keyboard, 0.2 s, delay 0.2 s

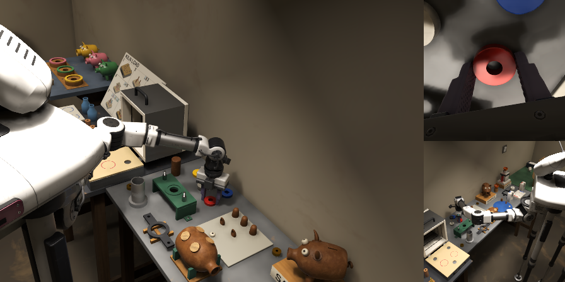R 79 995 1177, 0 100 0, 93 0 -37, 47. Base. Camera 1012, 4 53 85, 100 -8 0

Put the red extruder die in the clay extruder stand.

> a17 r38 s2 e1 x10
